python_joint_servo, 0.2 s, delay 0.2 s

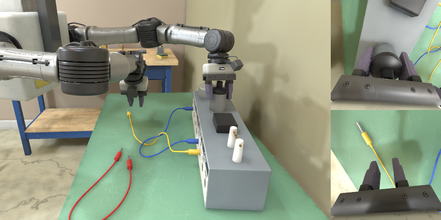R joints 93 21 -99 117 88 -62 1, 392 45 916, -3 34 -94, 100 9 0, 29. L joints 97 0 -99 41 109 -76 -32, 695 -25 986, 8 -24 -97, -95 -31 0, 52. Torso joints 256. Base. Camera 660 -810 1253, -16 91 -39, 98 18 1
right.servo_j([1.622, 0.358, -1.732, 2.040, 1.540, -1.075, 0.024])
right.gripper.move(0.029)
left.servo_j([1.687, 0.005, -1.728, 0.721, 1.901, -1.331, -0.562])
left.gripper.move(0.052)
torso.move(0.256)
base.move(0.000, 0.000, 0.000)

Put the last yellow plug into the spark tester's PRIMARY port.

right.servo_j([1.579, 0.206, -1.737, 2.001, 1.564, -1.078, -0.166])
left.servo_j([1.690, 0.004, -1.726, 0.721, 1.903, -1.333, -0.562])
left.gripper.move(0.042)
